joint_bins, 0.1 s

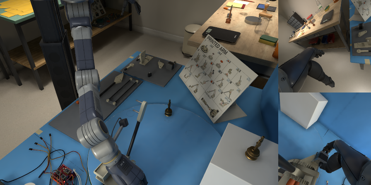R joints 83 54 -4 40 30 -68 -47, 263 -790 134, 2 1 -100, 79 -61 1, 32, tips 15 23 124, 24 70 126, 6 70 125, -11 42 56, -22 42 51. L joints -4 91 100 127 -53 -102 -122, 316 391 252, 0 0 -100, -100 0 0, 96, tips 15 12 123, 21 -106 124, 4 -106 125, -13 -107 122, -28 -104 102. Torso joints 622. Base. Camera 260 -1132 816, 6 76 -65, 100 -8 -1

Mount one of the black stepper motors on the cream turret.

128 130 128 124 129 127 127 46 128 128 128 128 128 128 128 128 128 128 128 128 128 128 128 128 128 128 128 128 128 128 255 128 128 128 128 128 128 128 128 128 128 128 128 128 128 128 128 128 128 128
